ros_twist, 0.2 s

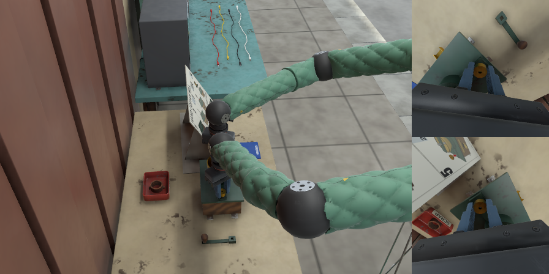R 833 -258 138, 0 0 -100, -97 25 0, 24. L 809 -83 138, 0 0 -100, 77 64 0, 25. Camera 748 927 1220, 8 -77 -64, -100 -9 -3

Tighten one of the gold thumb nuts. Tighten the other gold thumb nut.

right_twist: {linear: {x: 0.000, y: -0.004, z: -0.001}, angular: {x: 0.00, y: 0.00, z: 0.00}}
right_gripper: {position: 0.036}
left_twist: {linear: {x: 0.001, y: -0.003, z: -0.001}, angular: {x: 0.00, y: 0.00, z: 0.00}}
left_gripper: {position: 0.036}
